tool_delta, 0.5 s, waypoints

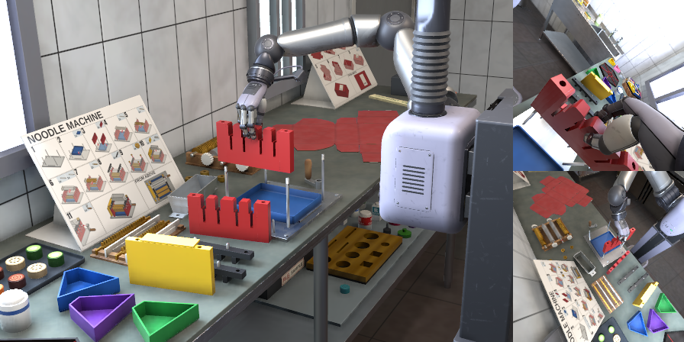R -21 481 1547, 0 100 0, -52 0 -85, 14, tips 12 26 104, 19 52 105, 6 52 105, -9 36 47. Base. Camera 714, -1 35 94, 100 3 0

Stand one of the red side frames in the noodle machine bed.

R501500509501500501487t503528488i498485494m499488494r500500500 B500500500
